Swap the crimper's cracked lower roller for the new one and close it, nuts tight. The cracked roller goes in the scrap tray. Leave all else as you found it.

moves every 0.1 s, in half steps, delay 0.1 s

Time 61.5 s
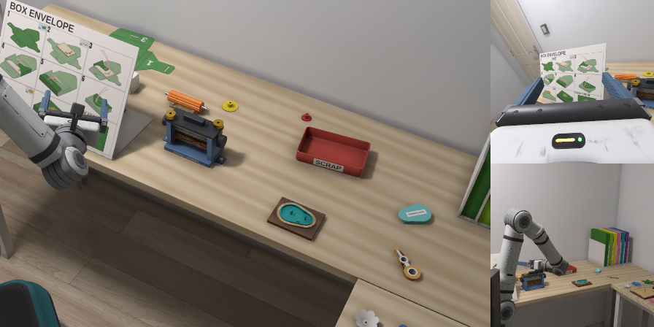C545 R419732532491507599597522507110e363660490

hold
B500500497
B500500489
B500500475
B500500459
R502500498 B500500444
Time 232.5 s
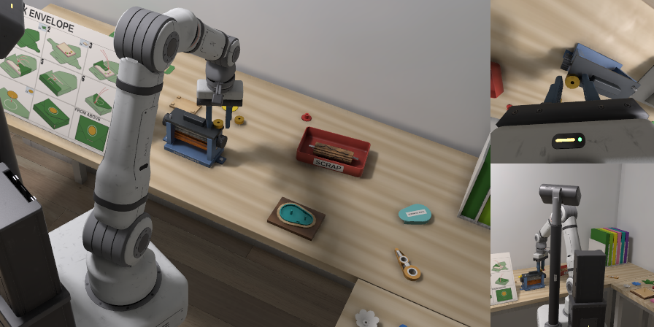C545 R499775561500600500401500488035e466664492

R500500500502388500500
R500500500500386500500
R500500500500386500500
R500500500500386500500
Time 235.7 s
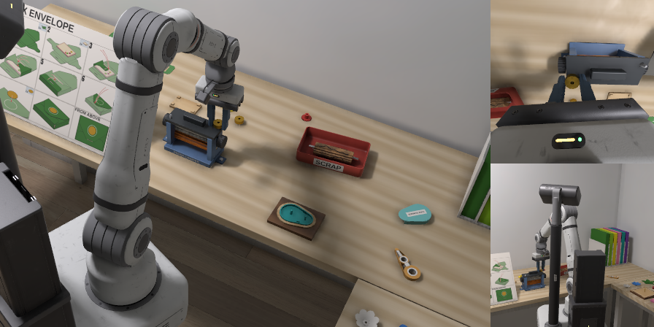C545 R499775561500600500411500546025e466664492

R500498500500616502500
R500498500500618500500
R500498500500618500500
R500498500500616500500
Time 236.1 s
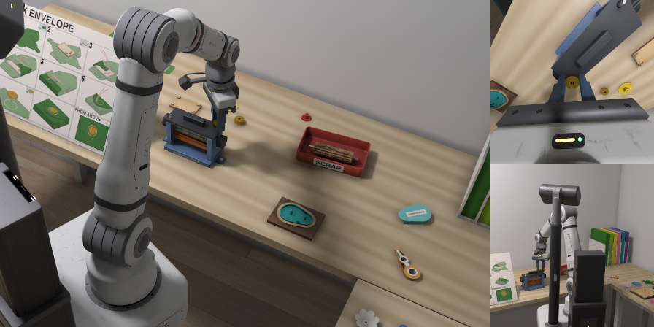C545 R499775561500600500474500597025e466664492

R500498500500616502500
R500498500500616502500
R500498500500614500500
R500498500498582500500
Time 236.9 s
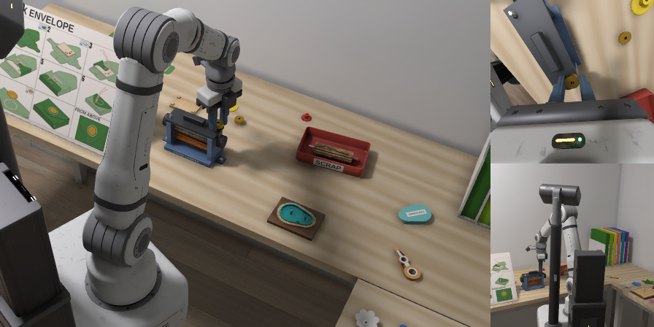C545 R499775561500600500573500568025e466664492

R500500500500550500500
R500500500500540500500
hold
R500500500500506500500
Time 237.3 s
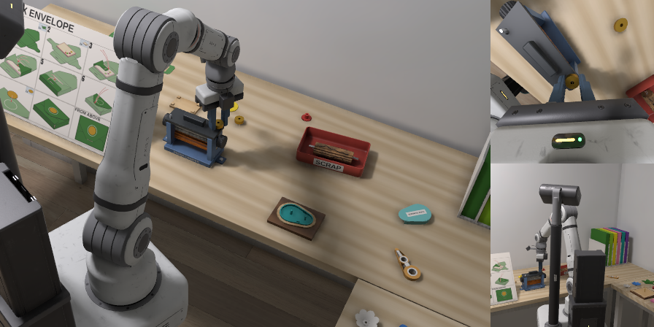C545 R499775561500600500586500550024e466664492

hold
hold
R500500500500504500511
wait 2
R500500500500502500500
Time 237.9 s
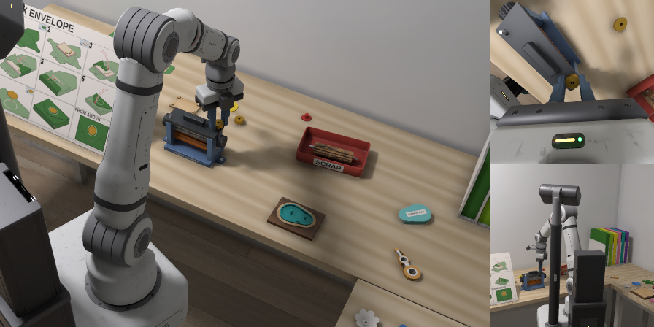C545 R499775561500600500587500550025e466664492

hold
hold
R500496498
R500478500
R503458504500496500500
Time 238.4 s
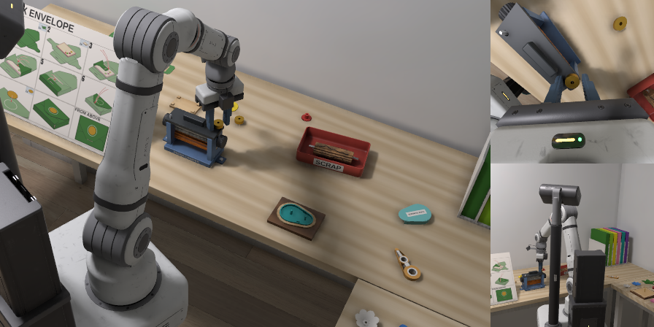C545 R499774561500600500587500549035e466664492

R510444523500478500500
R520442543500456500500
R529450562500428500500
R533462569500404500500
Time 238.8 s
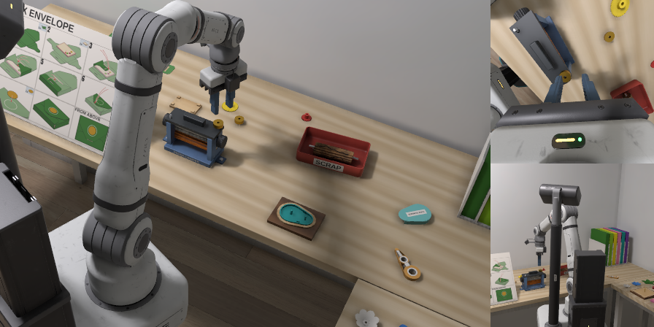C545 R502763567500600500575500566035e465663491

R531478570500390500500
R528492564500388500500
R527506558502386500500
R526518554502386500500
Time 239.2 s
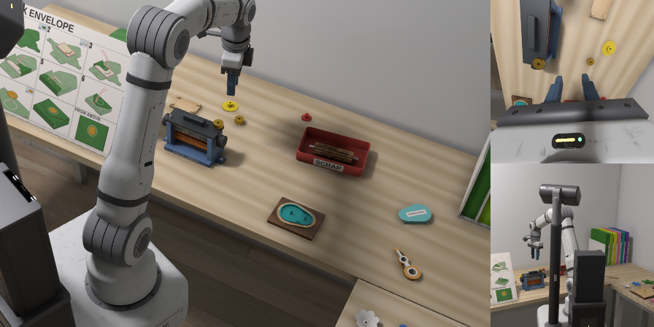C545 R508759581500600500508500600035e470668501

R523534547502386500500
R517546540502386500500
R514556530502386500500
R510566523502388498500
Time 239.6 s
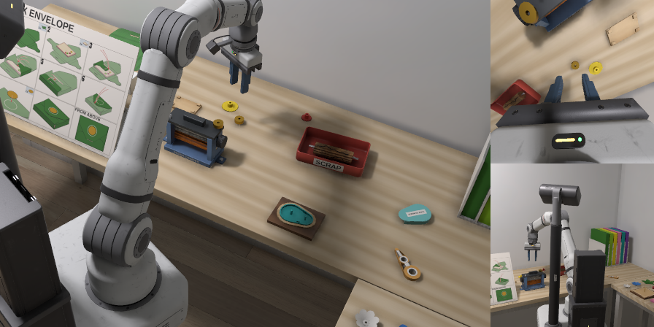C545 R512767590499600500433499574035e475675510

R507580519502390498500
R506590513500396500500
R503584508500426500500
R503568504500458500500
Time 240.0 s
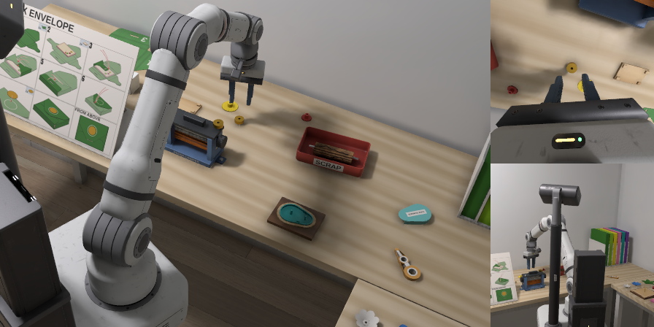C545 R514784593499600500400499508035e478682518

R500538500
hold
R500500498502500500500
hold
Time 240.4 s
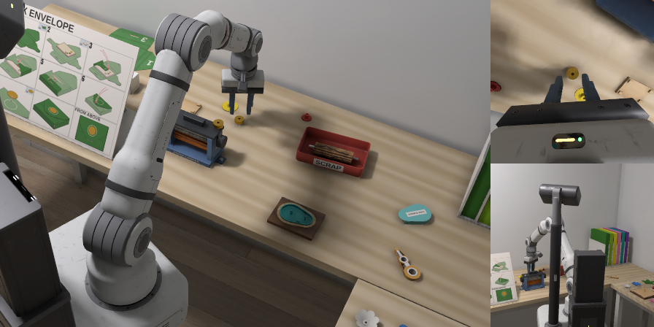C545 R514791594500600500400500497035e480685522

hold
R500518500
R500534500
R500542500
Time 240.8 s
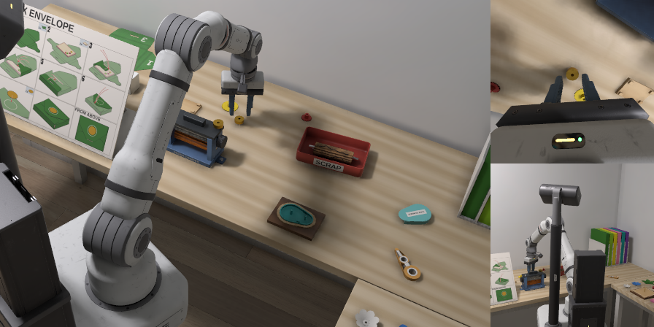C545 R514793593500600500400500496035e480685522

R500534500
R498520498
hold
R500500500
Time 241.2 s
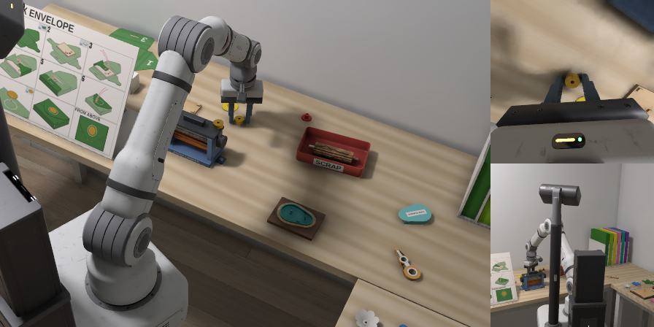C545 R514799594500600500400500496035e481688524

hold
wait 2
R500500500500500498478
hold
R498500500500500500500
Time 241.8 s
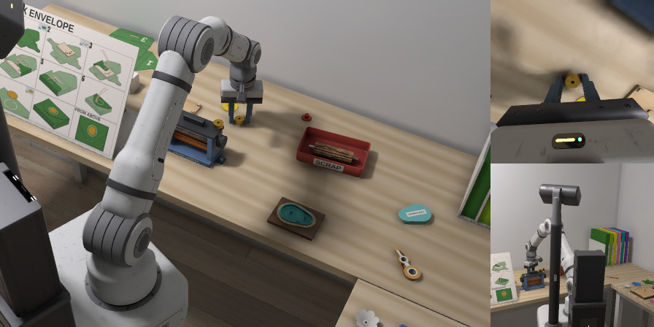C545 R514799594500600500400500496035e481688524

hold
hold
hold
R500486498
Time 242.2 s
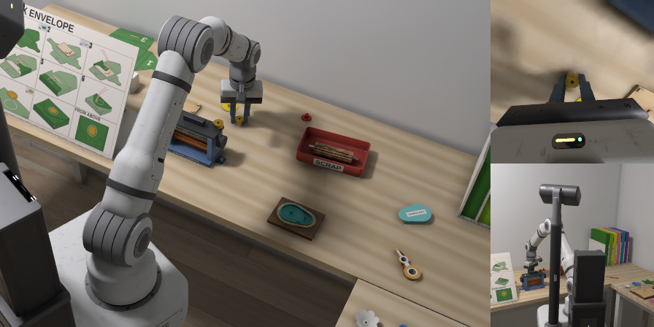C545 R514799594500600500400500496024e481688524

R500464498500498500500
R491438494500482500500
R476418488500452500500
R460414479500422500500
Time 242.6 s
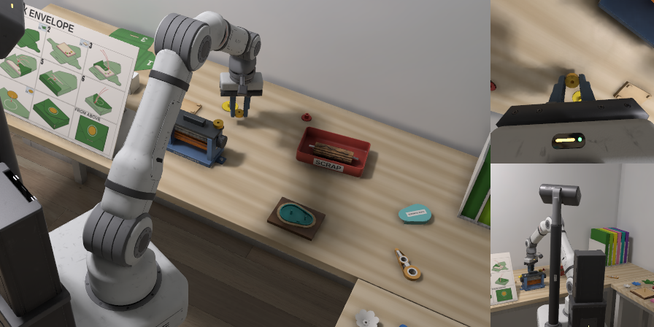C545 R513790593500600500401500487024e480685522

R450426472500400500500
R445446467500388500500
R443458468500382500500
R446466469500382500500
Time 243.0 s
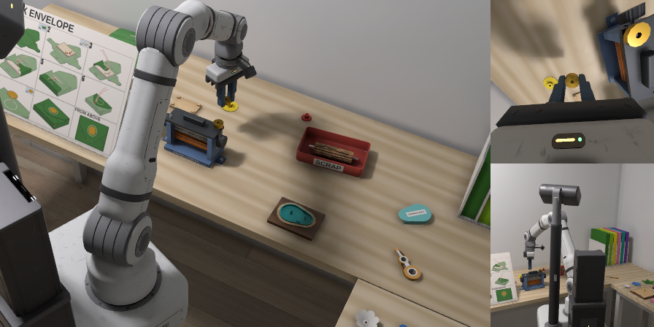C545 R503777587500600500434500425024e472675512

R446472469500382500500
R444476470500382500500
R441476468500382500500
R437478467500382500500
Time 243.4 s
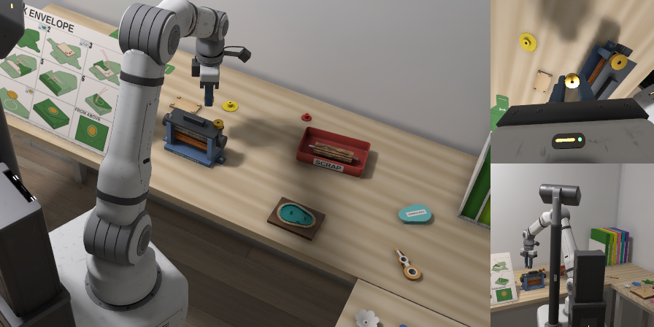C545 R491771581500600500512500401024e465669504

R430482462500382500500
R425488457500392500500
R421494455500410500500
R434506463500438500500
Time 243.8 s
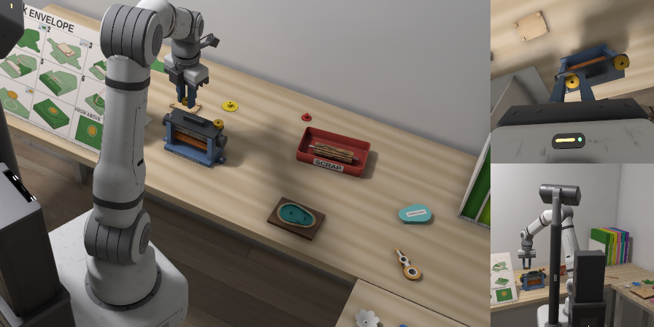C545 R476768572501600500579500439024e459664495

R457520477498468500500
R482522489498488502500
hold
R500502498
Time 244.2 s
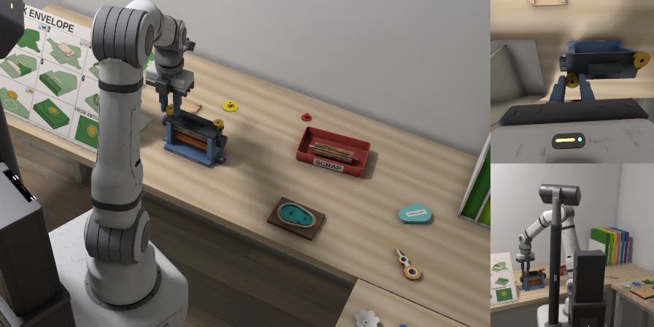C545 R469771568500600500591500458024e455662491

hold
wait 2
R500500500
R498502500
R498504500
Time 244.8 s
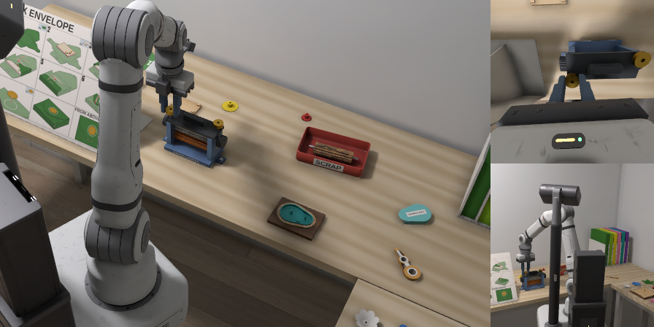C545 R469771568500600500591500458024e455662491

R500506500
R500508500
R500508500
R500508500
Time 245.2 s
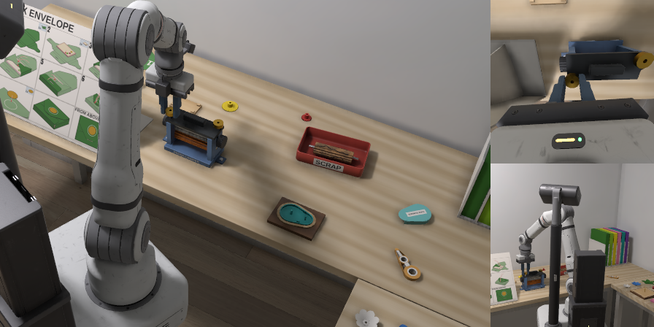C545 R468773568500600500591500458024e455663492

R500506500
hold
hold
R500502500500544500500
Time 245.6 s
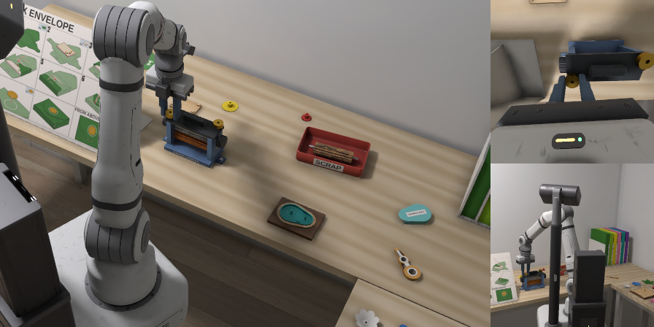C545 R468774568500600500591500458024e456663493

R500502502500590500500
R500502502500612498500
R500502502500612498500
R500502502500612500500
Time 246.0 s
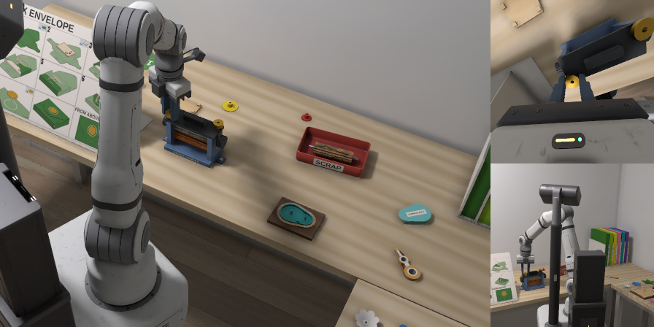C545 R468774568500600500560500420024e456663493

R500502502500612500500
R500502502500614500500
R500502502500614500500
R500502500500614500500
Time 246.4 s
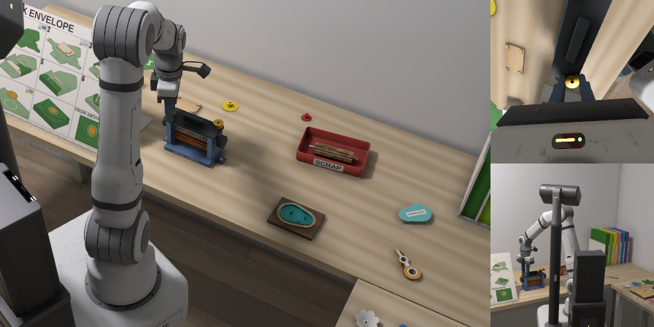C545 R468774568500600500485500401024e455663493

R500502500500612500500
R502502500500612500500
R502502500500612500500
R502502500500612500500
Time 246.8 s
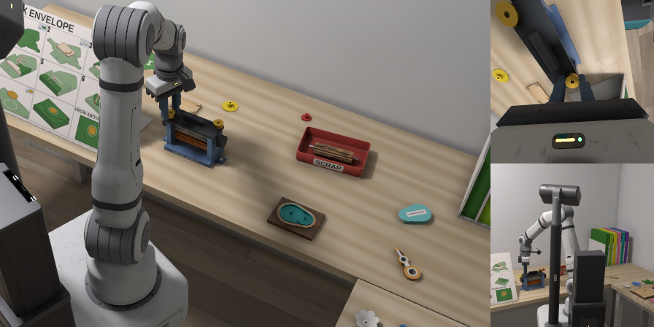C545 R468774568500600500418500442024e455663493

R502502500500612500500
R502502500500612500500
R500502500500612500500
R500502500500612500500
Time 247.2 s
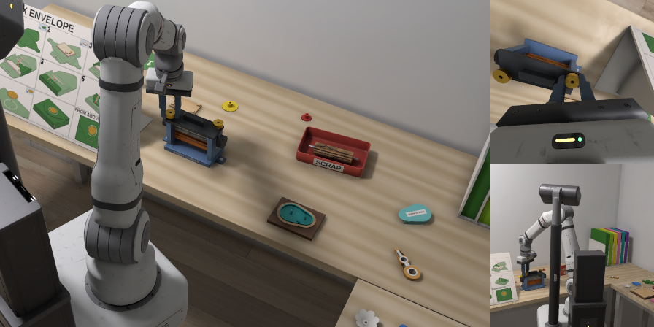C545 R469774568501600500402500518024e455663493

R500502500500614502500
R500502500500614502500
R500502500500612500500
R500502500500612500500
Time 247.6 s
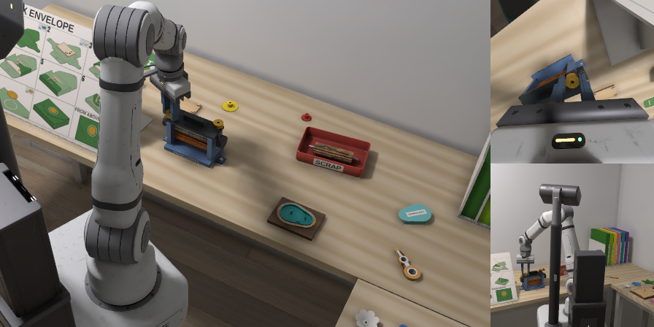C545 R469774568500600500445500583024e456663493

R500502500500604500500
R500502500500568500500
hold
hold
